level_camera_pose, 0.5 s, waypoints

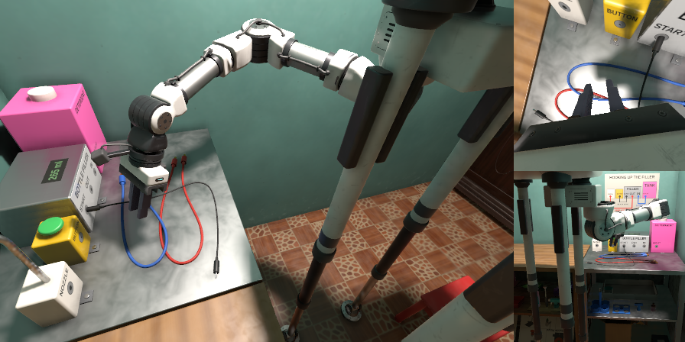R -256 455 385, -26 92 -31, -77 0 64, 25. Base. Camera 550, 2 65 76, 100 -4 0
R436614346474592469423500564025 B500500500

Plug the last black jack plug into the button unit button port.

R470618334496590457401501511025
